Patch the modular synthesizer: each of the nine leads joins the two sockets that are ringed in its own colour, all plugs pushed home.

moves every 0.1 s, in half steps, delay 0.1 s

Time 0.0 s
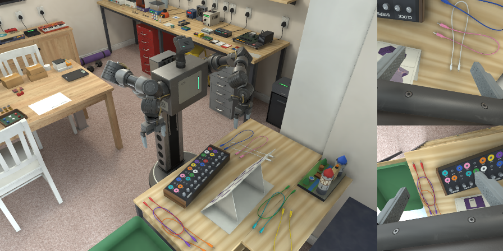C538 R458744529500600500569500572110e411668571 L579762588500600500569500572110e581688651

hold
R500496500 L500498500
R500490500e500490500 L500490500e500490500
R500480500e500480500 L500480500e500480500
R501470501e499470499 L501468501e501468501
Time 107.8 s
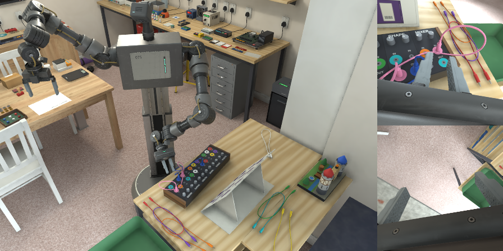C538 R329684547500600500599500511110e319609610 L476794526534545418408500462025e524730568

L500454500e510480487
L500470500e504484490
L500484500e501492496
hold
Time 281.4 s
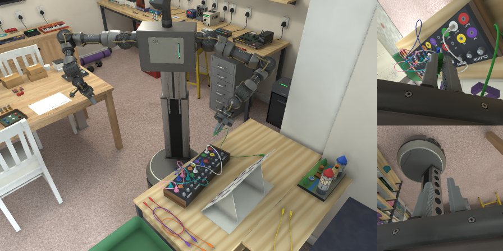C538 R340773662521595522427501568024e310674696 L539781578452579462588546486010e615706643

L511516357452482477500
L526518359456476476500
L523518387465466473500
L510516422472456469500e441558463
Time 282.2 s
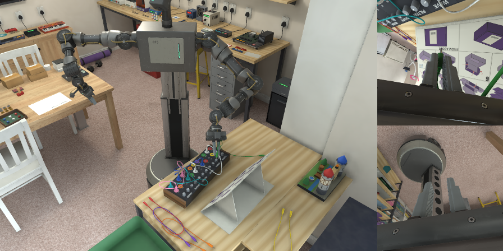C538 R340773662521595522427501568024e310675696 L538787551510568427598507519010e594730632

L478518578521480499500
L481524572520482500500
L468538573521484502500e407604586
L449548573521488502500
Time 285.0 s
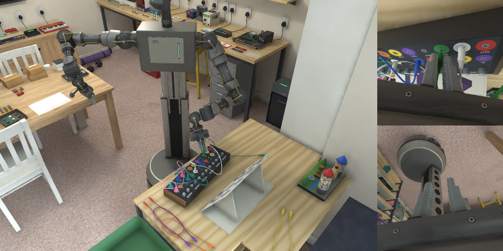C538 R340773662521595522427501568024e310675696 L523809576523582447592500539010e576749640

L500512500
L500518500
L500522500
L500524500
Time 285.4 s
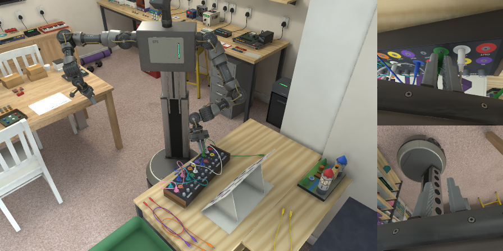C538 R340773663521595522427501568024e310674696 L523811577523581447592499539010e576748638

L501528501501502501500
L503526500
hold
L501522501
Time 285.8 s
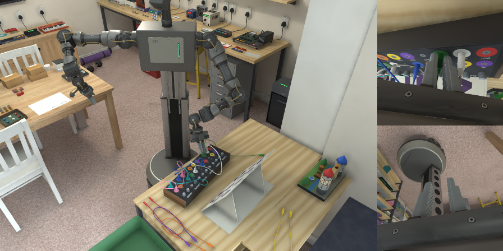C538 R340773663522595522427501568024e310675696 L523812576523580445592500539010e577746635

L500512500
L500502500
L500500500
hold
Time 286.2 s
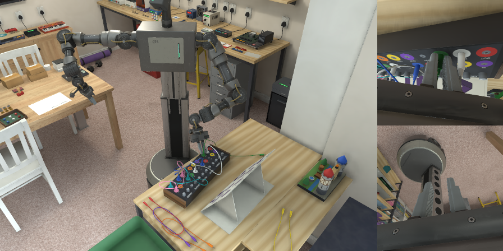C538 R340773662521595522427501568024e310675696 L523812576522582447592500538010e577748637

hold
L500500500500500500515
hold
hold
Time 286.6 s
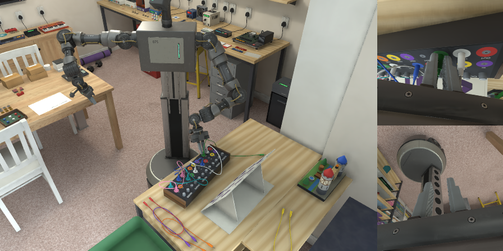C538 R340773662521595522427501568024e310674696 L523812576522582447592500538012e577748637

hold
hold
hold
L496488510500500500512
L491472520
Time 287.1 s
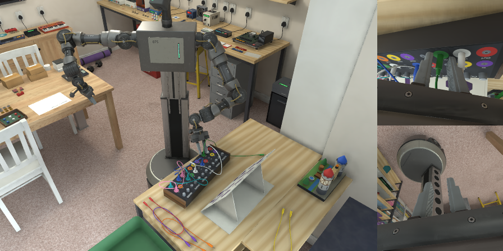C538 R340773662521595522427501568024e310674696 L522811577522582447592500538036e577748638

L490450535
L486428545
L488406554501504496500e453566600
L501394552504512490500e444562600
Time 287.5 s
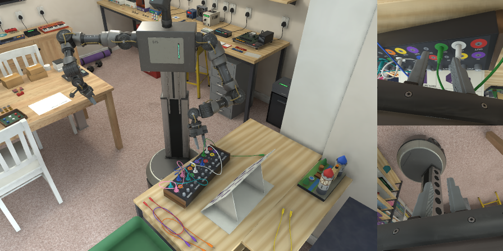C538 R340773662521595522427501568024e310675696 L520800584522582447593500538037e572758653

L532408536509526475500e463538579
L559432512512540463500
L572460493516548456500
L576480489519550456500
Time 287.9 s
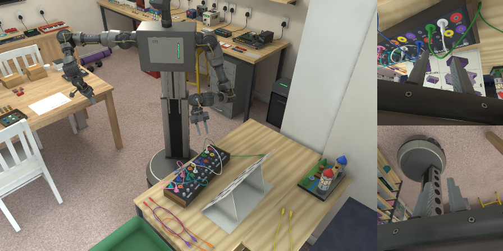C538 R340773662522595522427501568024e310674696 L527783590526581448597480516037e567763666

L576492489519550456500
L576500492520550458500
L578504493522548456500
L581508493523548458500
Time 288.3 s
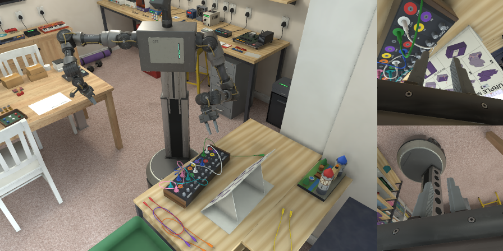C538 R340773662521595522427501568024e310674696 L543782588532580449585452477037e574761671

L583508494523548458500
L585508495526548458500
L589508496527548456500
L588508498527548459500
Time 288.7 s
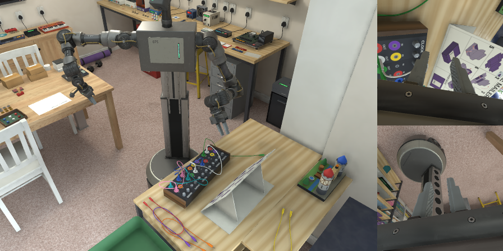C538 R340773662521595522427501568024e310674696 L561784587539578451553438442037e581758675

L588508501527546459500
L589508502530544459500
L592510502533544459500
L592514505533544459500
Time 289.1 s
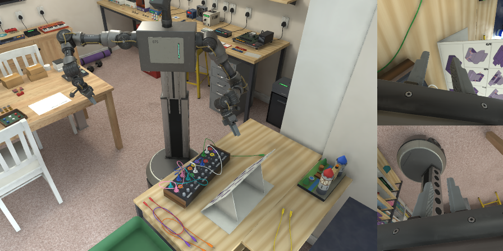C538 R340773662521595522427501568024e310674696 L580786587546576454511443418037e590753678

L589520505533544459500
L586528508536544462500
L581542510537542463500e592388457
L573556512538540465500e578390448
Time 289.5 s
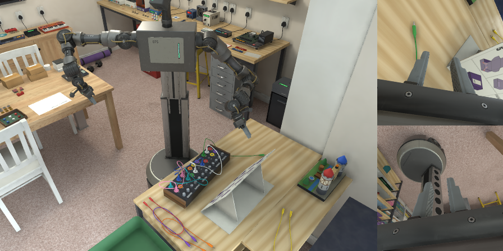C538 R340773662521595522427501568024e310675696 L598791588552573456470468410037e609733672

L566570513534536469500e546420455
L554582515528530475500e517460463
L534580512518518485500e497494472
L518572507507508493500
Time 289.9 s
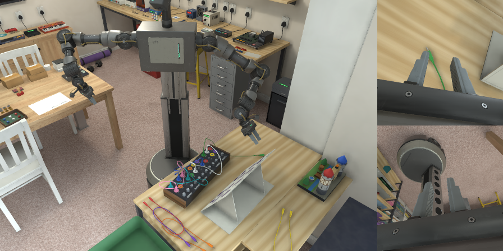C538 R340773662521595522427501568024e310674696 L611805590558571460445498416037e615722664

L504556504501502499500
L499540501
L497520500
hold
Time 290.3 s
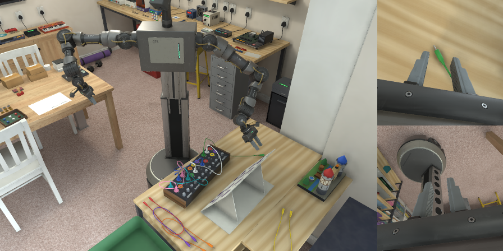C538 R340773662521595522427501568024e310674696 L613816591559570460444500417037e612726661

hold
hold
L506508494
L511516489
